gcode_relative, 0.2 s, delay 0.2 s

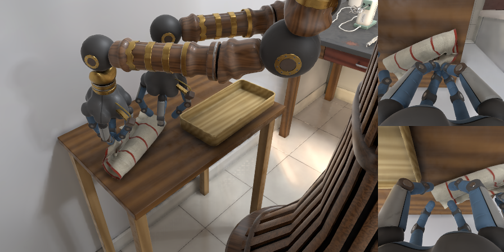R 526 28 105, 17 -8 -98, 93 34 13, 56, tips 0 -38 178, 38 0 179, 1 38 179, -38 1 179. L 619 181 102, 16 -9 -98, -33 94 -14, 0, tips 0 12 181, 14 -1 180, 1 -7 182, -11 2 181. Base. Camera 124 756 679, 31 -73 -61, -93 -37 -4

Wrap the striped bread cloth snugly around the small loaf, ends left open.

T1 G91 G1 X17.4 Y-8.2 Z-2.4 A0.0 B0.0 C0.0 S53.9
T1 M100 (thumb) 0.0 0.8 1.0
T1 M100 (index) -1.1 0.0 0.0
T1 M100 (middle) -0.7 -1.1 -0.1
T2 G91 G1 X24.7 Y-6.6 Z-9.7
T2 M100 (index) -1.3 0.5 -0.2
T2 M100 (middle) 0.0 1.1 -0.5
T2 M100 (ring) 1.4 -0.4 -1.1
